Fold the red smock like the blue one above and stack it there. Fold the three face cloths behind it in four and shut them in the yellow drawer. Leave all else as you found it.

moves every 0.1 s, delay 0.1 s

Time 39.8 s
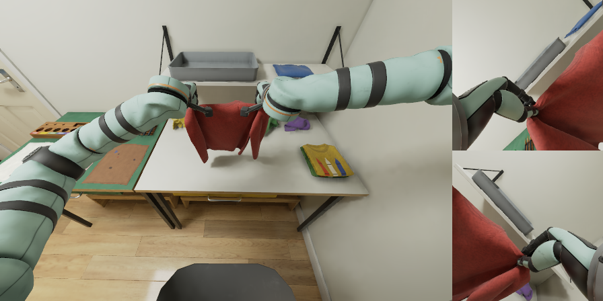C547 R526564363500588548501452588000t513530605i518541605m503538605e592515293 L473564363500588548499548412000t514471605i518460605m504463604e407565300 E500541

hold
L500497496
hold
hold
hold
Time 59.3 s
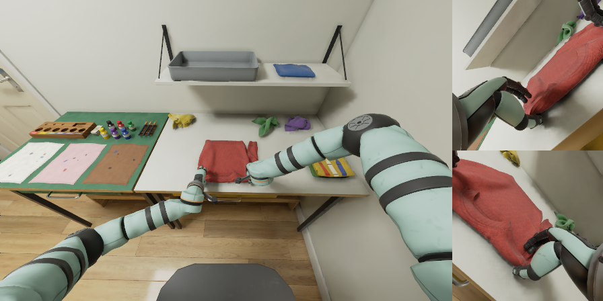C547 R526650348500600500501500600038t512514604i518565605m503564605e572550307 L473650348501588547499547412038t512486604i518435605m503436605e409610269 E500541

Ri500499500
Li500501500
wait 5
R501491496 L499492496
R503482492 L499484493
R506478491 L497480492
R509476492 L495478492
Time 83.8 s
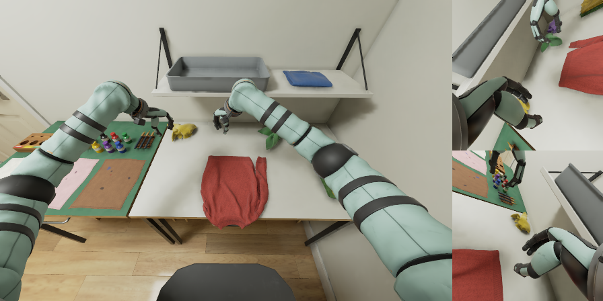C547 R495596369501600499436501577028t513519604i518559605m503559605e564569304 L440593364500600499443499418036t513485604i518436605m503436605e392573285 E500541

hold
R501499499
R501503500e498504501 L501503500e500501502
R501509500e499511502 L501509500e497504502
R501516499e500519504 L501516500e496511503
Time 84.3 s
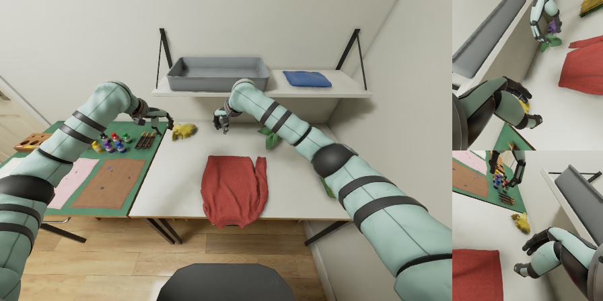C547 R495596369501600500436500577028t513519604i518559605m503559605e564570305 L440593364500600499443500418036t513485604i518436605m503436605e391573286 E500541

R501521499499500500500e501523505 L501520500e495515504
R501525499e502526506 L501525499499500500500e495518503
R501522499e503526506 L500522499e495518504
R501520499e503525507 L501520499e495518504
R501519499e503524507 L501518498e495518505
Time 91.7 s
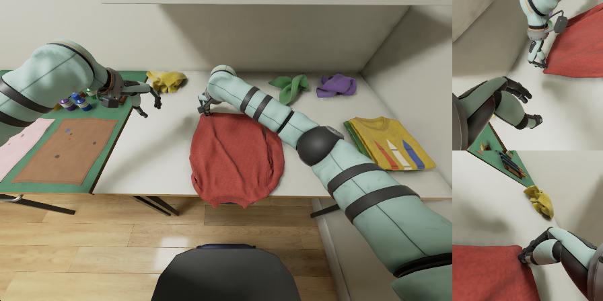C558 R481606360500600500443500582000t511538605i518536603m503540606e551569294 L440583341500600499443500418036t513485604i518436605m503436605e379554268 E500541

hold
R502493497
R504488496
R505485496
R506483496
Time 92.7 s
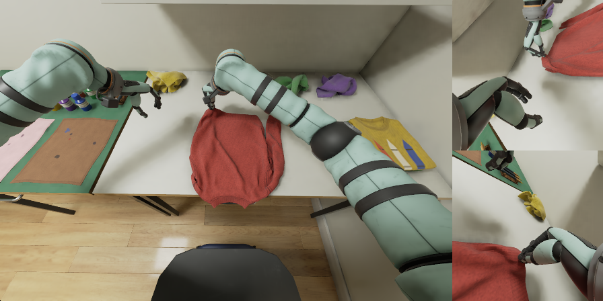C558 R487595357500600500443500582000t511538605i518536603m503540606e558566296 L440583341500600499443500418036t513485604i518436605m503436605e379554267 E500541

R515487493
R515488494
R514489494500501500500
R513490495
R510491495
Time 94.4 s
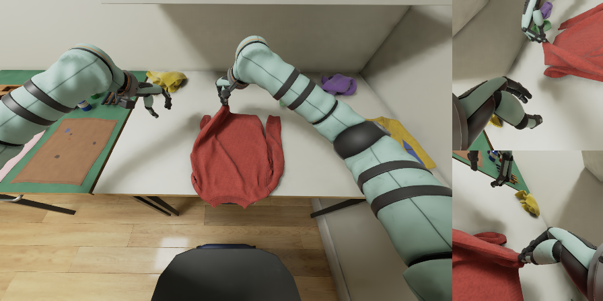C558 R498588354500600500442500582000t511538605i518536603m503540606e570565295 L448587344500600499442500418036t513485604i518436605m503436605e384558272 E500541

R507500499 L522508508
R507500499500499500500 L522508508500501500500
R506500499500498500500 L523507508
R506500499 L522507508501501500500
R507500499500499500500 L522508508
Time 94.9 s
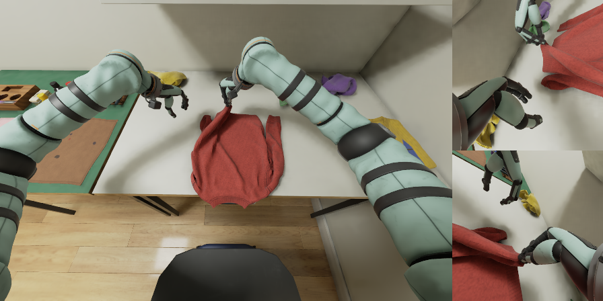C558 R501588354500600500440500580000t511538605i518536603m503540606e573565294 L460592349500600499441499419036t513485604i518436605m503436605e393562280 E500541

R506499498500498500500 L522508507501501500500
R506499498 L522508507
R506499499500499500500 L522508507
R506500499500498500500 L522508506
R506500499 L521510504
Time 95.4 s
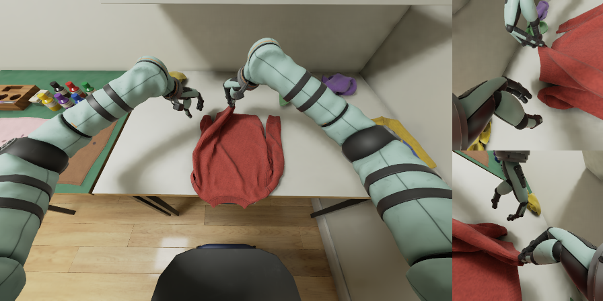C558 R505589353500600500437500578000t511539604i518536603m503540606e576566293 L473598354500600500440500420036t513485604i518436605m503436605e405566287 E500541

R506499499500499500500 L518511502
R505499499500498500500 L515511501
R504499499 L511512501
R504499499 L506511500
L502506499
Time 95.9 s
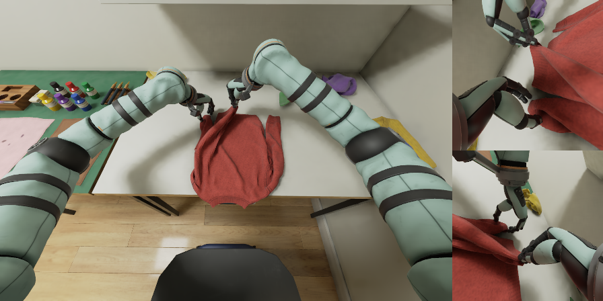C558 R507590353500600500435500576000t511539604i518536603m503540606e577567292 L480605355500600500440500420036t513485604i518436605m503436605e410570289 E500541

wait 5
L500498499
hold
hold
L500498499t500498500i500501500m500502500
L500499499t500495500i500505500m500505500
L500500499m500505500
L500501499t500495500i500505500m500505500
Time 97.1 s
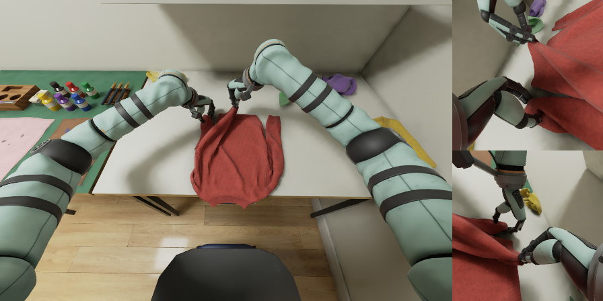C558 R507590353500600500436500576000t511539604i518536603m503540606e578567292 L480606355500600500440500420031t513483604i518439605m503439605e411571288 E500541

L500501499t500496500i500505500m500505500
L500502499t500496500i500505500m500505500
L500503499t500496500i500505500m500505500
Lt500496500i500505500m500505500
L500502500t500496500i500505500m500505500
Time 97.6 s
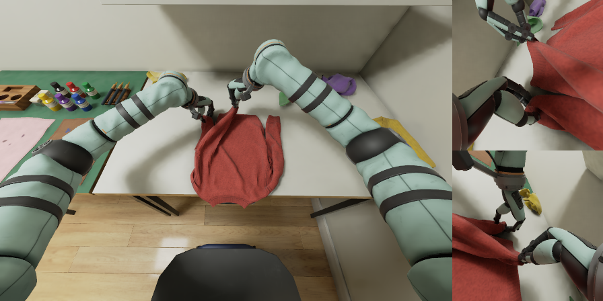C558 R507590354500600500436500576000t511539604i518536603m503540606e578567293 L480607356500600500440500420019t513478605i518447605m503447605e411571289 E500541

L500501500t500495500i500505500m500505500
Lt500495500i500505500m500505500
Lt500495500i500505500m500505500
Lt500495500i500505500m500505500
Lt500494500i500506500m500505500
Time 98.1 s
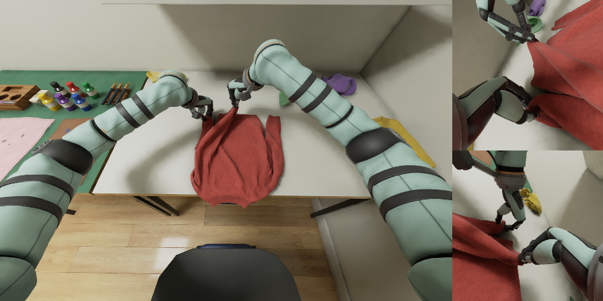C558 R507590354500600500436500576000t511539604i518536603m503540606e578567293 L480607356500600500440500420008t512474605i518453606m503454605e411571289 E500541

L500501499t500494500i500506500m500505500
Lt500497500i500507499m500506500
Lt501493498m500502499
L499501499t503475490i498517492m501508495
Lt505461479i496525486m501513492
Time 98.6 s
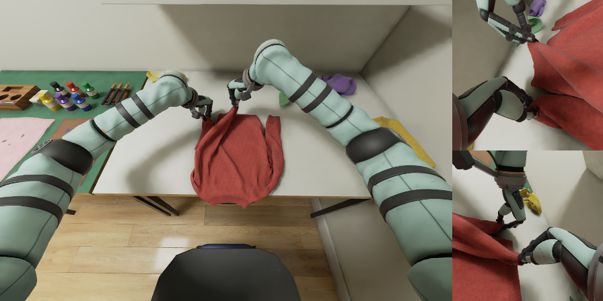C558 R507590354500600500436500576000t511539604i518536603m503540606e578567293 L480607356500600500440500420002t512473605i518457606m503458606e411571289 E500541

Lt507455472i496530481m501515490
hold
hold
hold
hold
hold
Lm501514491
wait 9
L494497499
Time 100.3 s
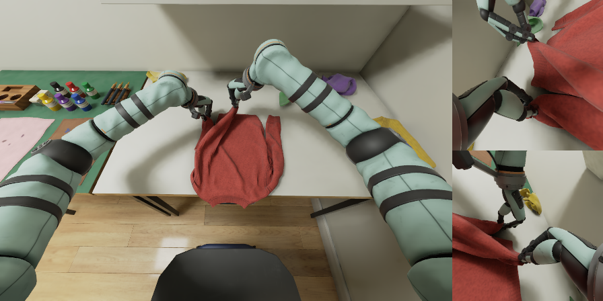C558 R507590354500600500436500576000t511539604i518536603m503540606e578567293 L480607356500600500440500420000t513470605i518457606m503460605e411571288 E500541

L488493499
L483490498
L480488497
L478488496500498500500
L477490495500496500500
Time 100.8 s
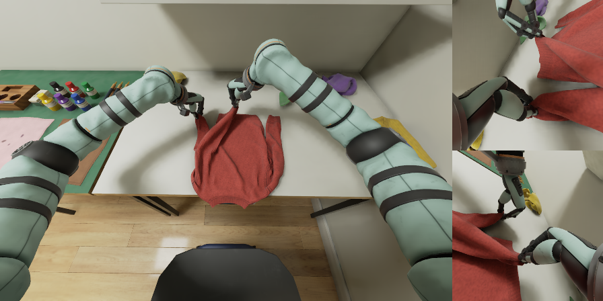C558 R507590353500600500436500576000t511539604i518536603m503540606e578567292 L471602355500600500441501419000t513470605i518457606m503461605e404568285 E500541

L475493495500493501500
L475494494499492501500
L475494493499491500500
L475495493500491500500
L474495493500492500500
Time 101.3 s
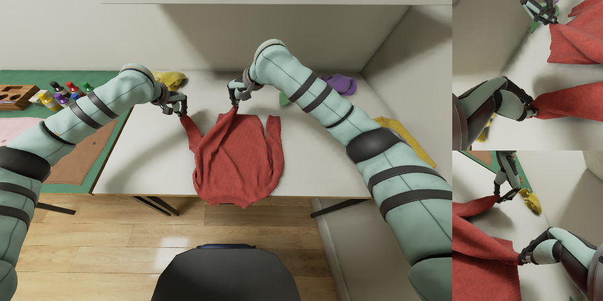C558 R507590354500600500436500576000t511539604i518536603m503540606e578567292 L458600352500600500452500412000t513470605i518457606m503461605e395566281 E500541

L475495493500492500500
L476496493500491501500
L478496494500491501500
L481496495499493500500
L484496495499495500500
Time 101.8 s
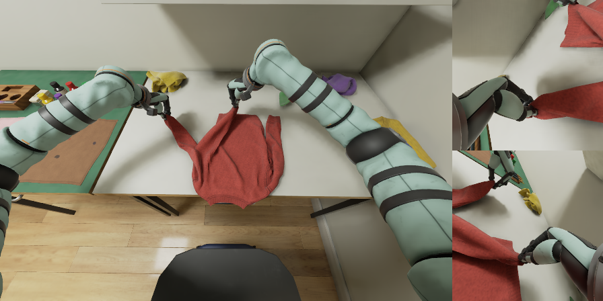C558 R507590354500600500436500576000t511539604i518536603m503540606e578567292 L444598349500600500467500406000t512470605i518457606m503460605e387563274 E500541

L491498497
hold
L501498499
hold
hold
hold
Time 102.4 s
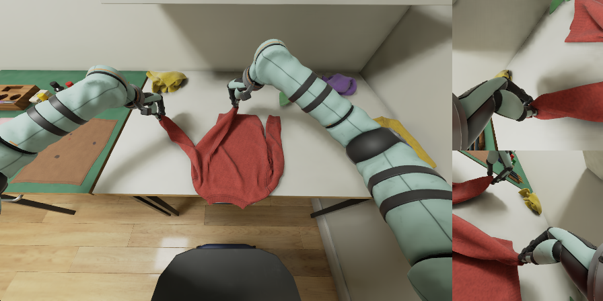C558 R507590354500600500436500576000t511539604i518536603m503540606e578567292 L441598349500600499470499405000t512470605i518457606m503460605e384562272 E500541

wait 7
R494498501 L498498498500499500500
R487498503500501500500 L496498496501498500500
R482498504500503500500 L495498495501497500500
R480499504501504501500 L494498495500497500500
R479499505501504501500 L493498495500496500500
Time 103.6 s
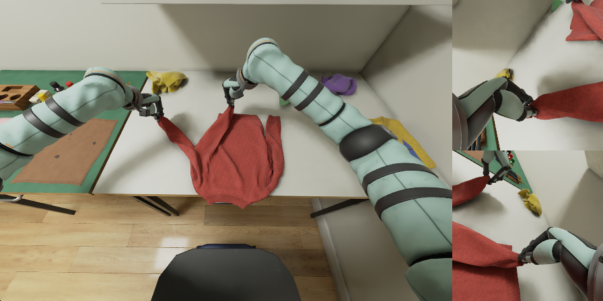C558 R502590355500600499437501578000t511539604i518536603m503540606e573566294 L440598347500600500473500404000t512470605i518457606m503460605e383561270 E500541

R478501505500504500500 L493498494500496500500
R479503505501504500500 L493498494500497500500
R480506504 L493497494500496500500
R481509503 L493497494500496500500
R482512502500501500500 L493498494500496500500
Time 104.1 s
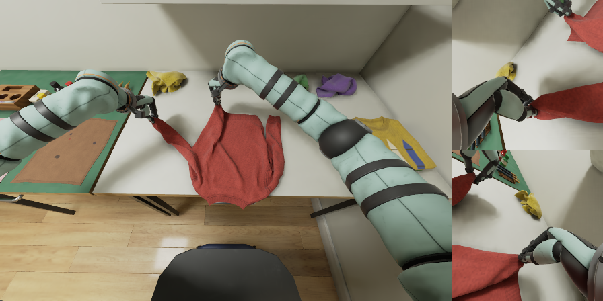C558 R490592359500600500442500582000t511539604i518536603m503540606e561565296 L435597345500600500480500402000t512470605i518457606m503460605e380560267 E500541

R483515502 L493498494500496500500
R484516502 L493498494500496500500
R485515502 L494498495500496500500
R486513501 L494498495500497501500
R488511501 L494497495500497500500
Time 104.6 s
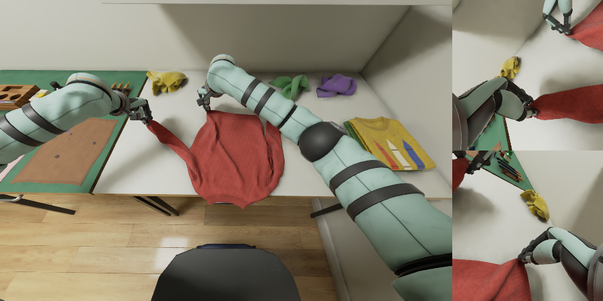C558 R480601361500600499443501582000t511539604i518536603m503540606e550566295 L431597342500600500487500401000t512470605i518457606m503460605e378558264 E500541

R490509501 L496497496500498500500
R495504499
hold
L501498499
R501498499
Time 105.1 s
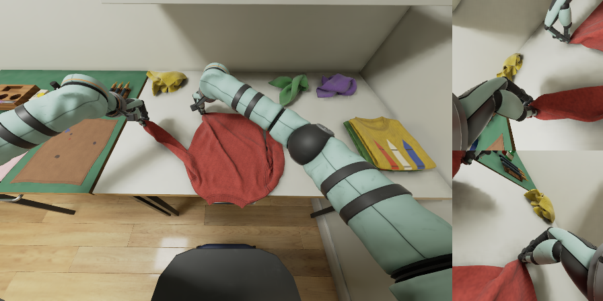C558 R476605362500600500443500582000t511539604i518536603m503540606e545567294 L429597341500600500490500400000t512470605i518457606m503460605e376557262 E500541

hold
hold
hold
hold
R502498498
L502498499
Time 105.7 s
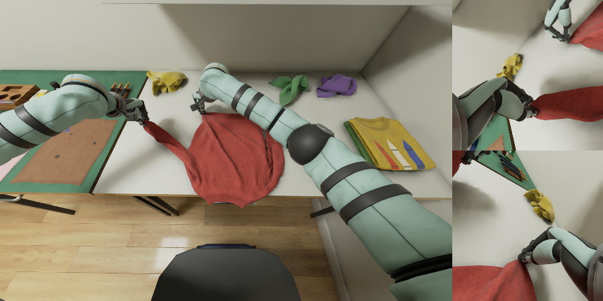C558 R476605362500600500443500582000t511539604i518536603m503540606e545567294 L429597341500600500490500400000t512470605i518457606m503460605e376557262 E500541

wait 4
Rt507535478i497482488m502487492
Rt504513493i499499498m500503499
Rt502485500i501518502m500514500
Rt502481500i500523502m500520499
Rt502470501m501520499
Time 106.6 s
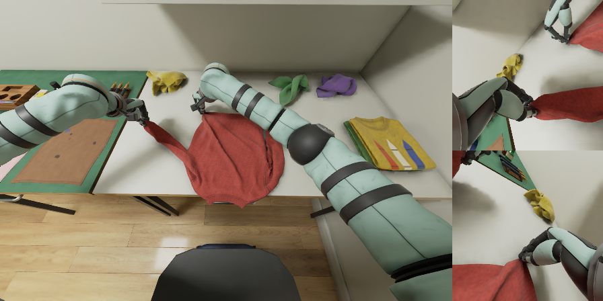C558 R476605362500600500443500582000t511539603i518543604m503547606e545567294 L429597341500600500490500401000t512470605i518457606m503460605e376557262 E500541

Rt501480501i500514501
Rt500491500m501505500
Rt500499500m500500501
hold
Rm500499500
hold
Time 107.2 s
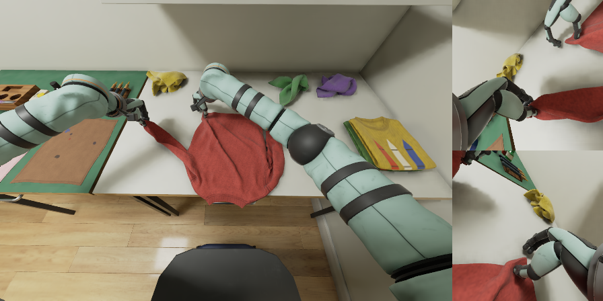C558 R476605362500600500443500582034t513516604i518562606m503562605e545567294 L429597341500600500490500401000t512470605i518457606m503460605e376557262 E500541

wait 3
R505490498t500496501i500505500m500505500
R509481497t500491501i500509500m500509500
R514479496500498500500t500492500
R520480495500496500500
R526483495500495500500
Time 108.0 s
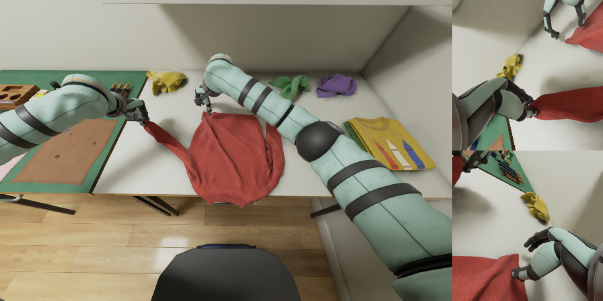C558 R482598360500600500441500581050t513508605i518571606m503571605e552566296 L429597341500600500490500401000t512470605i518457606m503460605e376557262 E500541

R531486495500494500500
R535489494500493500500
R537490494499493500500
R538490494499493500500
R538490494500492500500
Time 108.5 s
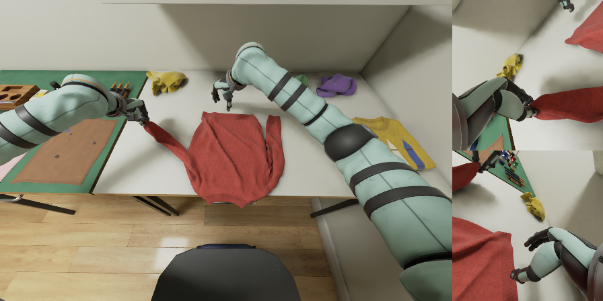C558 R500592358500600501431499573051t513508604i518571606m503571605e570567294 L429597341500600500490500401000t512470605i518457606m503460605e376557262 E500541

R537491494500493500500
R538491494499493500500
R538493495499493500500
R537496496499492500500
R537500497499491500500
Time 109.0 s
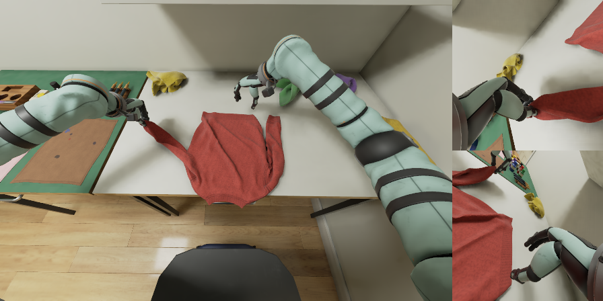C558 R520588355500600501422499562051t513508604i518571606m503571605e585567290 L429597341500600500490500401000t512470605i518457606m503460605e376557262 E500541

R536505498500490500500
R536509498500489500500
R536510499499489500500
R534510499499489500500
R531510499500490500500
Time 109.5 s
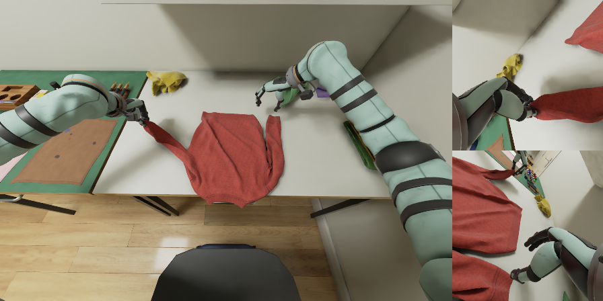C558 R538593355499600500411499546051t513508604i518571606m503571605e593569285 L429597341500600500490500401000t512470605i518457606m503460605e376557262 E500541

R527508499500492499500
R522507499500494499500
R513503499500497500500
hold
hold
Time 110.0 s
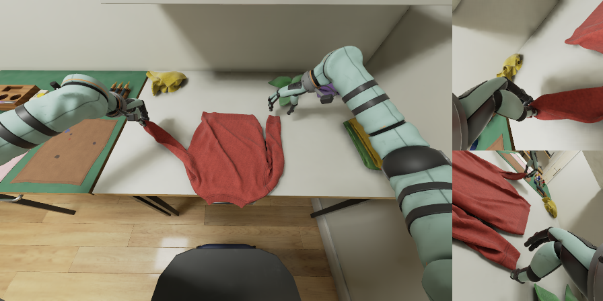C558 R549597355499600500407499536051t513508604i518571606m503571605e597570282 L429597341500600500490500401000t512470605i518457606m503460605e376557262 E500541

hold
R500498499
hold
R499498499
hold
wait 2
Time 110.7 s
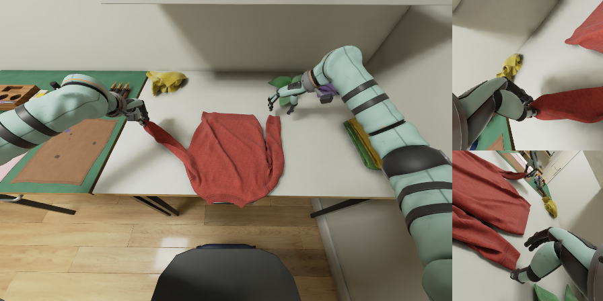C558 R549597355499600500407500536051t513508604i518571606m503571605e597570283 L429597341500600500490500401000t512470605i518457606m503460605e376557262 E500541

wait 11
R500504499
R500510499
R499513498
R499513498
R499512498
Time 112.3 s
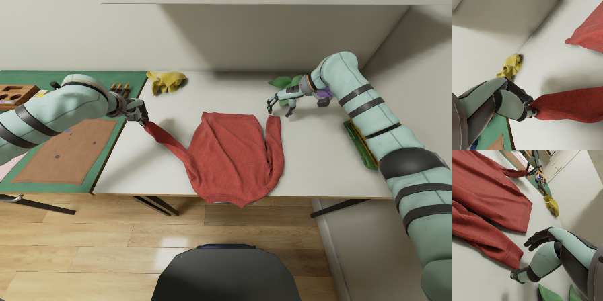C558 R549602355499600500407500536051t513508604i518571606m503571605e596573282 L429597341500600500490500401000t512470605i518457606m503460605e376557262 E500541

R500511498
R500506498
hold
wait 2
Rt500505500i500497500m500496500
Rt500506500i500496500m500495500
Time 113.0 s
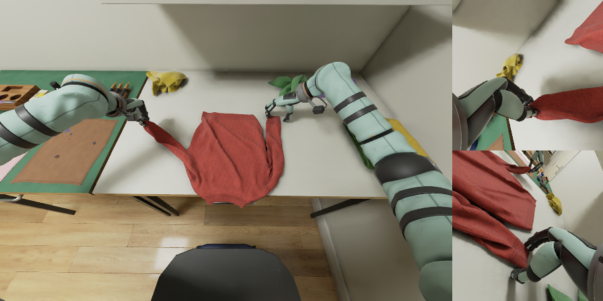C558 R548606355499600500407500536051t513508604i518571606m503571605e596575281 L429597341500600500490500400000t512470605i518457606m503460605e376557262 E500541

Rm500495500
Rt500505500i500495500m500495500
Rt500504500i500495500m500495500
Rt500504500i500495500m500495500
Rt500503500i500494500m500495500
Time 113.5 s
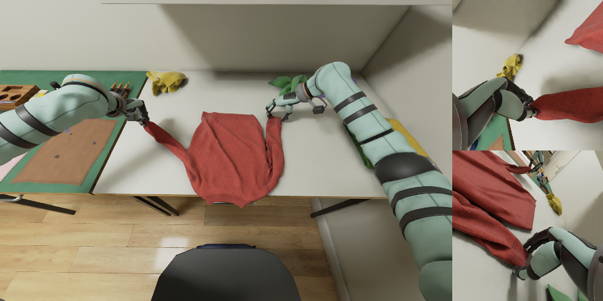C558 R548606355499600500407500536036t513515604i518564606m504563605e596575281 L429597341500600500490500401000t512470605i518457606m503460605e376557262 E500541

Rt500503500i500494500m500495500
R500499499t500504500i500494500m500495500
R500500499i500493500m500495500
Rt500504500i500493500m500495500
Rt500504500i500493500m500495500
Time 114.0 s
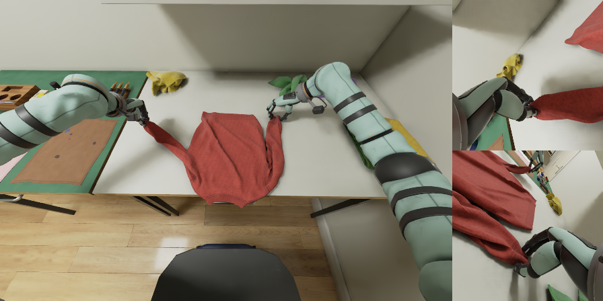C558 R548607355499600500407500536025t513519604i518557606m504557605e596575281 L429597341500600500490500401000t512470605i518457606m503460605e376557262 E500541

R501499499t500504500i500493499m500495500
R501500499t500504500i500493499m500495500
Rt500504500i500494500m500495500
Rt500504500i500495500m500495500
R500500499t499505500i500495500m500495500
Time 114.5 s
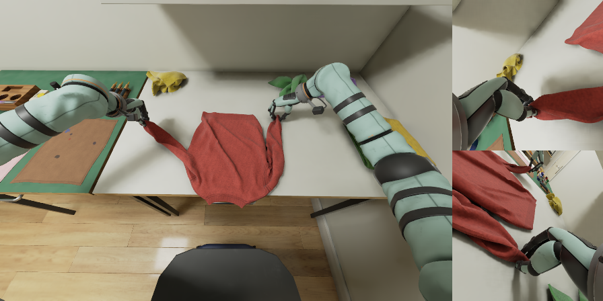C558 R549607355499600500407499536011t513524604i518547605m504549605e596575281 L429597341500600500490500400000t512470605i518457606m503460605e376557263 E500541

Rt499505500i500494499m500495500
Rt500505500i500494499m500496500
Rt500506500m500495500
Rt500507499m500495500
Rt500503499m500495500
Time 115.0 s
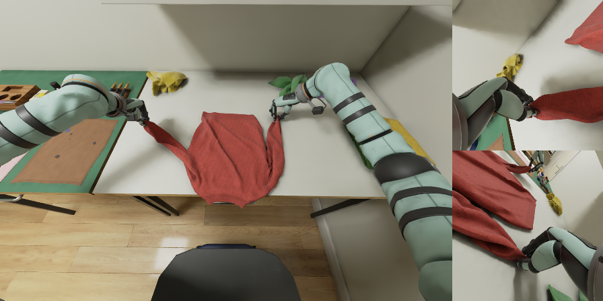C558 R548607355499600500407499536002t513527606i519542605m504542605e595575281 L429597341500600500490500400000t512470605i518457606m503460605e376557263 E500541

Rt501516495i498491497m500496498
Rt503532485i497481490m501491494
R501500498t506544473i495473482m501487490
Rt507545472i496472482m502486491
hold
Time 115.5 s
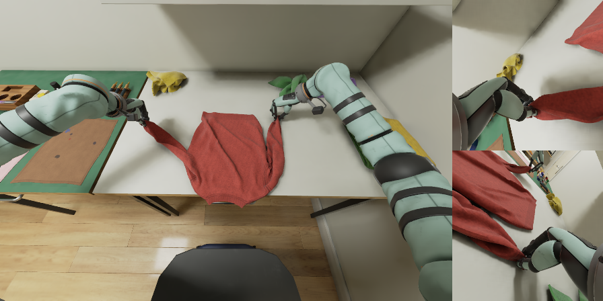C558 R548607355499600500407499536000t512528605i518541605m502541605e596575281 L429597341500600500490500400000t512470605i518457606m503460605e376557263 E500541

hold
R500500499t507544472
hold
hold
R501501499
hold
hold
R500500499
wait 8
R505495498500502500500 L498497498
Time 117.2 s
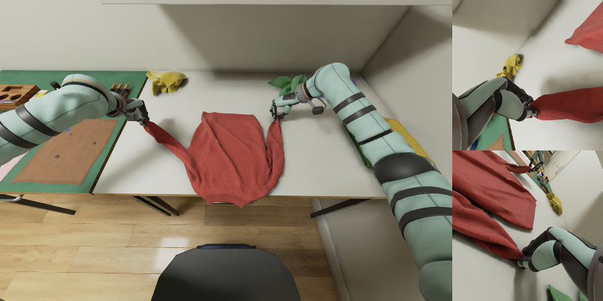C558 R548607355499600500407499536000t512529605i518541605m503541605e595575281 L429597341500600500490500400000t512470605i518457606m503460605e376557263 E500541

R510489497500504500500 L497495497
R513484496500507500500m502485491 L496494496
R515482495500509500500 L495493495
R516481495500509500500 L495493494
R518481494500510500500 L494494494
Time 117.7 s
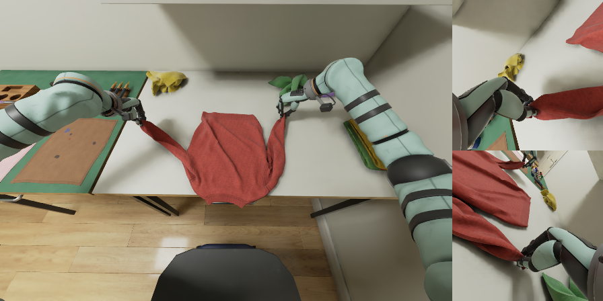C558 R554601353500600500411500545000t512529605i518541605m503541605e601573278 L427595340500600500490500400000t512470605i518458606m503460605e375555261 E500541

R519484492500510500500 L494494495
R520488490500511500500 L494494495
R522491489500511500500 L494494494500499500500
R523492488500511500500 L494495494
R523493487499512500500 L494497493500498500500
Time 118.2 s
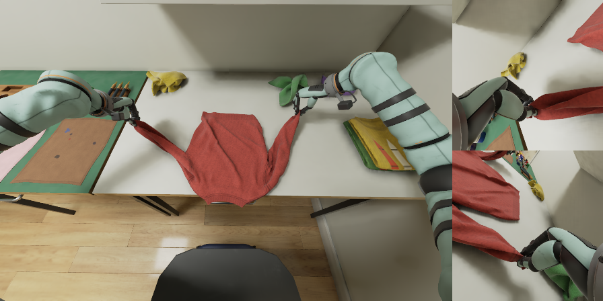C558 R566594349500600501423500564000t512529605i518540605m503541605e613568269 L423592337500600500491500400000t512470605i518458606m503460605e372551256 E500541

R522493487499512500500 L494498492
R522494486500511500500 L493498493500498500500
R522495486500511500500 L494498493500498500500
R522496486500512500500 L494499492499498500500
R521497485499512500500 L493499493499497500500
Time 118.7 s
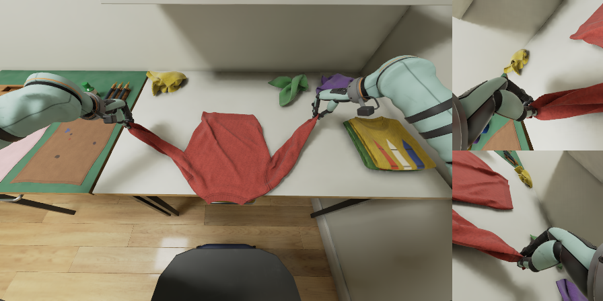C558 R578591342500600500440500580000t511529605i518540605m503542606e623564257 L420592334500600500494500400000t512470605i518458606m503460605e370548252 E500541

R520499483499512500500 L493498493
R518500483500513500500 L494498493500498500500
R517502483500514500500 L494499493500498500500
R516502484500513500500e508494481 L494499493500498500500
R513501486500510500500 L495499494500498500500
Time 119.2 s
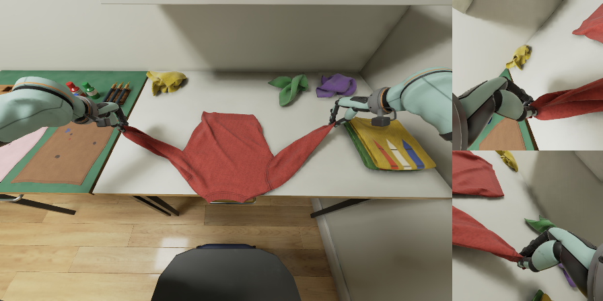C558 R588592334500600500459500591000t511529605i518540605m503542606e628559247 L417592331500600500498500400000t512470605i518458606m503460605e368546249 E500541

R511501488499507500500m502484490 L496498495
R506500493499504500500 L497498497500499500500
hold
R500499499t509545472
L500499499
